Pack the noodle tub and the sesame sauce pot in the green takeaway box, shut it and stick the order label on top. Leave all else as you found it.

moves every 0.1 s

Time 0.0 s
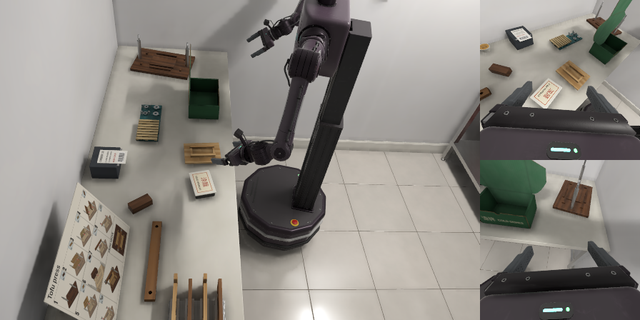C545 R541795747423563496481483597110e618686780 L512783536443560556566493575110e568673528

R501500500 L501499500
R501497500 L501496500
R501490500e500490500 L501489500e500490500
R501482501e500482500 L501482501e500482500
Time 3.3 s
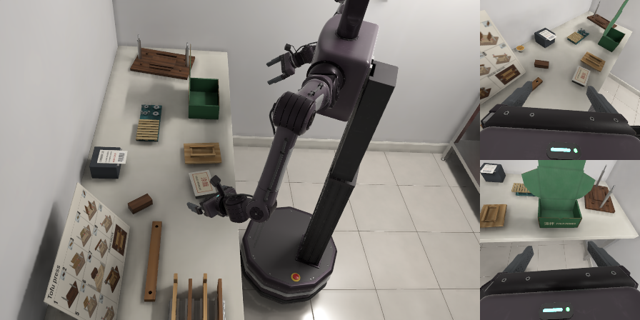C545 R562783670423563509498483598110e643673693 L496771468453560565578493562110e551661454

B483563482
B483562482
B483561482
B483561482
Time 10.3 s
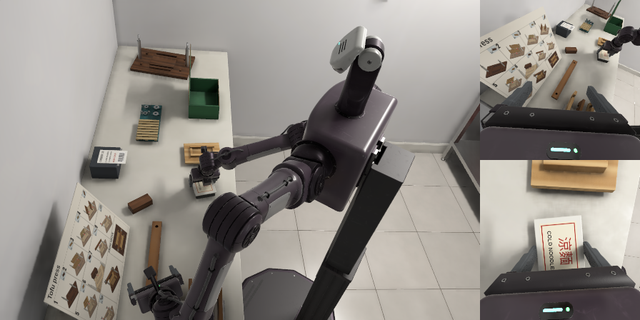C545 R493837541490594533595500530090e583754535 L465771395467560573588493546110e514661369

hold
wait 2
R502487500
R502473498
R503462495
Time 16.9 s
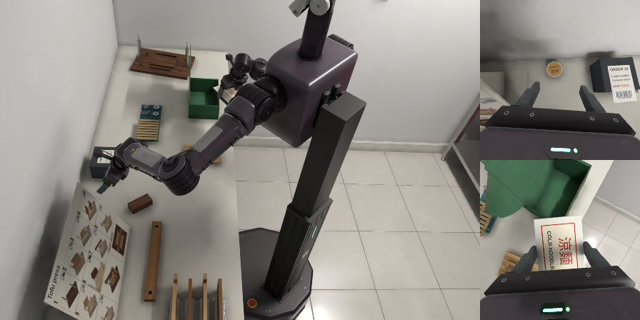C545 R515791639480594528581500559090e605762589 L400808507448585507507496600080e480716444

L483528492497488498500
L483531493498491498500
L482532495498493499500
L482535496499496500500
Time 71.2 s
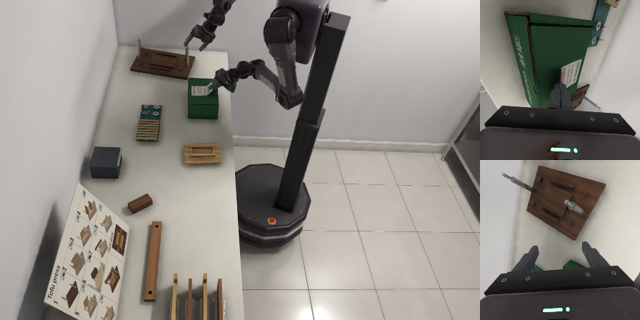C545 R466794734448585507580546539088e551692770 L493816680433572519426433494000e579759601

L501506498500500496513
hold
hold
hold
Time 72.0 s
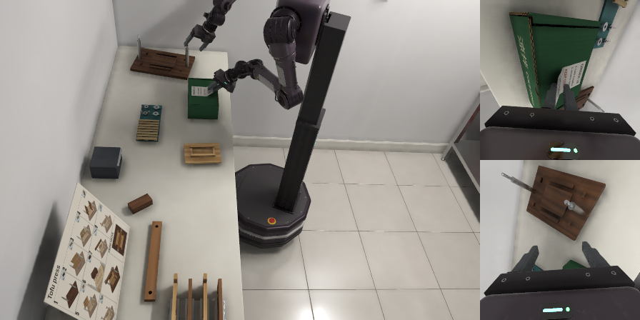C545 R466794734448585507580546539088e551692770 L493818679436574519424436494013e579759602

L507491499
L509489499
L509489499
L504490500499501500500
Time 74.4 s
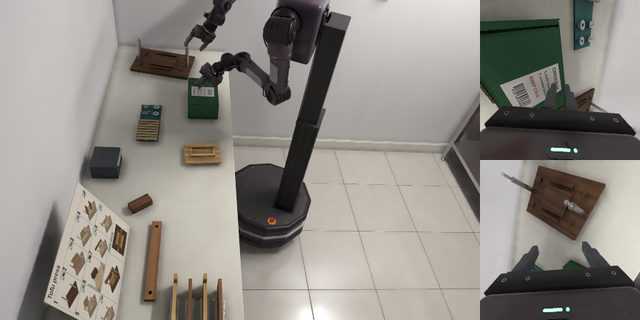C545 R466794734448585507580546539088e551692770 L475814679437577511424436514013e566762610

L487516499
L497512499
L502506499
L503503499
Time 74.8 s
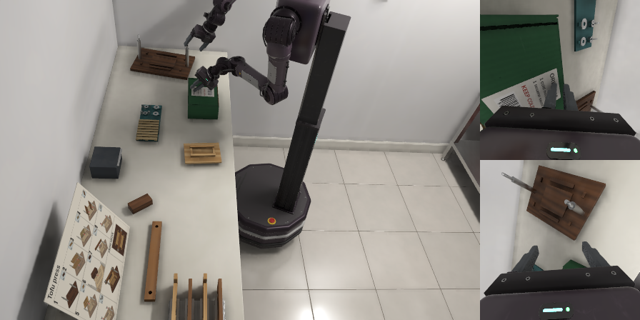C545 R466793734447585507580546539088e551692770 L471819679436576511425435513012e564762611

L506497499
L511492499
L520494499
L527500499
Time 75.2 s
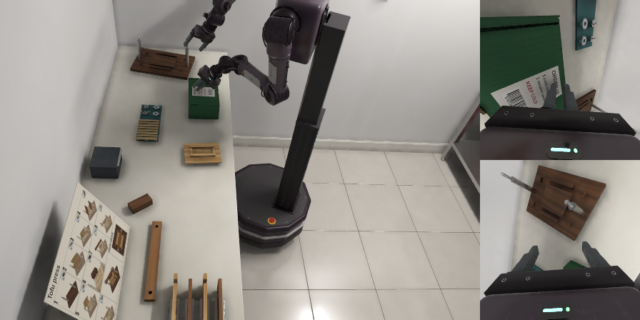C545 R466794734448585507580546539088e551692770 L476817679437577511424436513013e566762610

L520506499
L508509499
L501507499
L500503499
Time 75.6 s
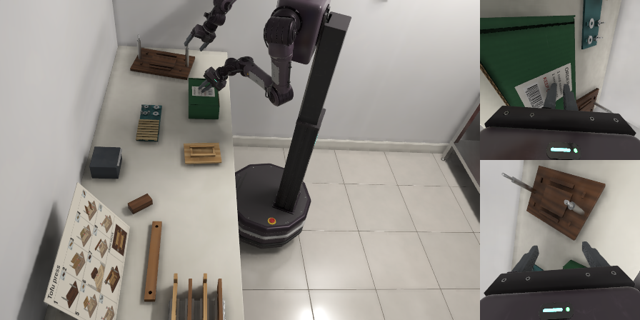C545 R466793734447585507580546539088e551692770 L481819679436576511425435513013e569761609

L503497499
L509492500
L520493500
L527499500
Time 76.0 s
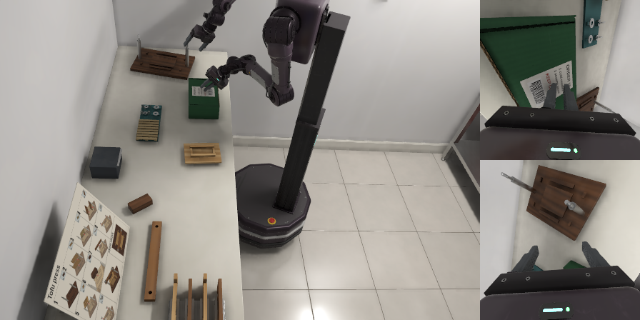C545 R466794734448585507580546539088e551692770 L485817680437577511424436514013e571761608

L520506498
L507509499
L500507499
hold
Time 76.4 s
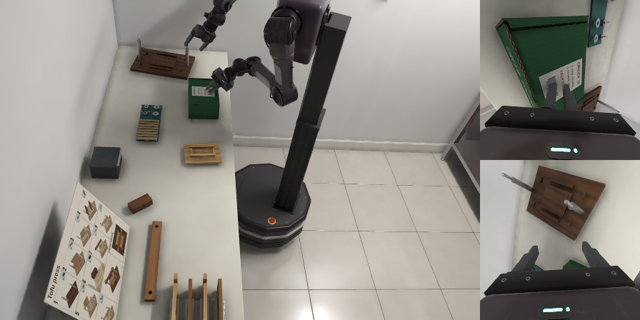C545 R466793734447585507580546539088e551692770 L491819680436576511425435513013e574760607

L500504499
hold
L500501499500500500528
L501489496
L503478494
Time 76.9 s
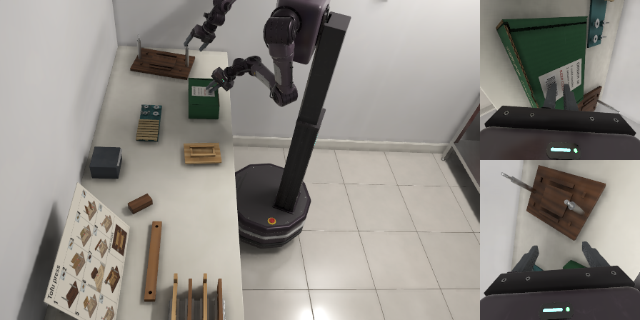C545 R466794734448585507580546539088e551692770 L491817680436576511425436514017e574760607

L503481495e485504490
Le464508484
Le454506483
L499500499e452503486
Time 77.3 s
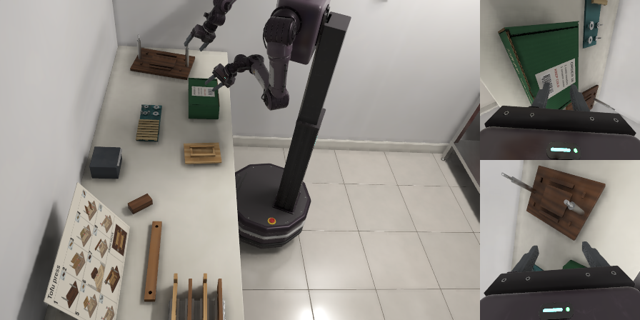C545 R466793734448585507580546539088e551692770 L492813679436576511425435513041e562763600

Le453500489
Le454496491
Le455493494
Le456491496
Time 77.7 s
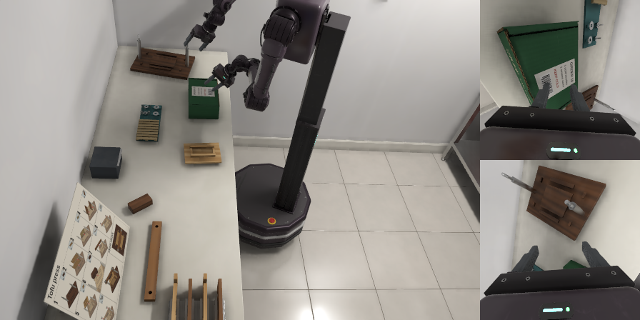C545 R466793734448585507580546539088e551692770 L491813679436576511425435513041e542761595

Le458489497
Le460487499
Le464485499
Le468484499
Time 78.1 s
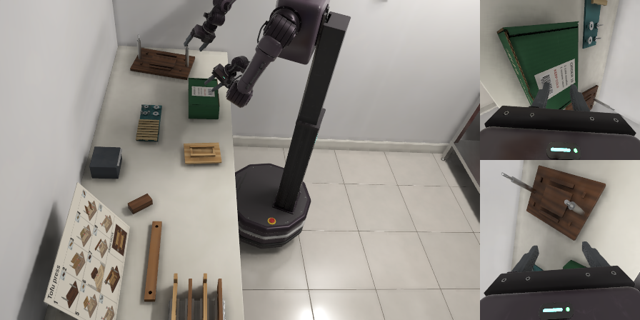C545 R466793734448585507580546539088e551692770 L491813679436576511425435513041e524755594

L501499499e472485498
Le476486496
Le481487495
Le477483494
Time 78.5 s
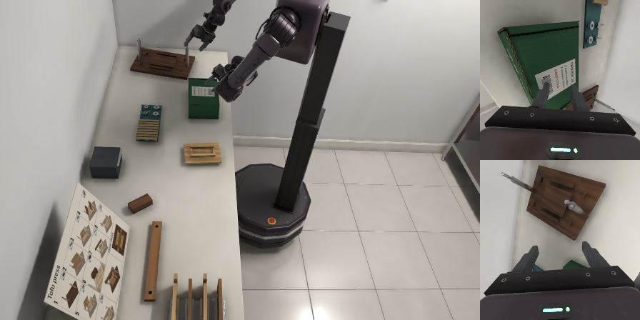C545 R466793734448585507580546539088e551692770 L491813679436576511425435513041e512749594

Le485487494
Le491492494
Le492493494
Le493493494
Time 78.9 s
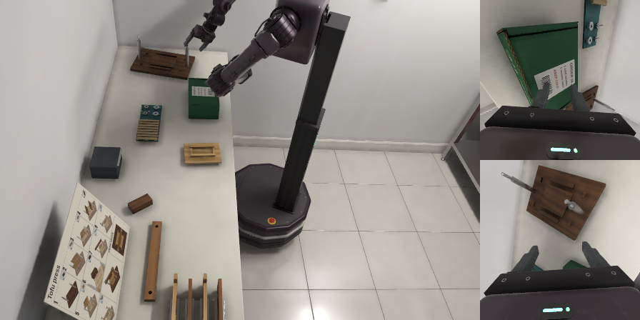C545 R466794734448585507580546539088e551692770 L491813679436576511425435513041e505743593

Le495494495
L502497497500500499539e495494494
L506482486
L509466475
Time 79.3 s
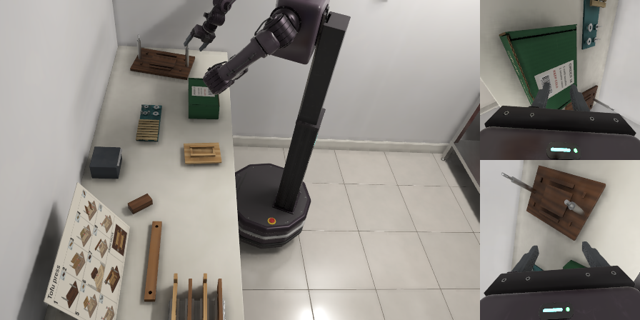C545 R466794734448585507580546539088e551692770 L492809676437577511425436513041e501738589

L510464465
L511468458
L511470455
L510472459
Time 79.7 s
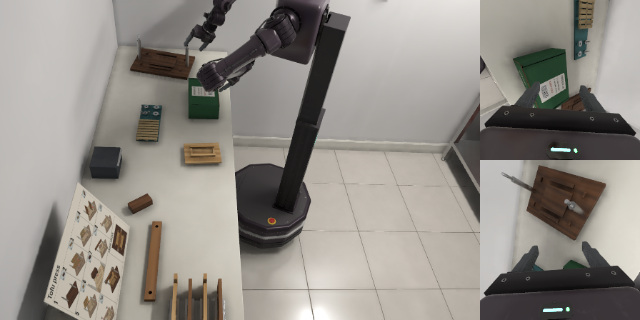C545 R466793734448585507580546539088e551692770 L497794659437577511424436513080e496725576

L506483475
L503495491
hold
hold
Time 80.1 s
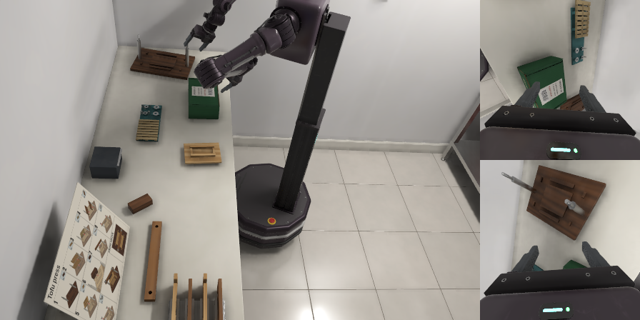C545 R466793734448585507580546539088e551692770 L499790653437577511424436513080e495719571

hold
hold
L502499499
hold
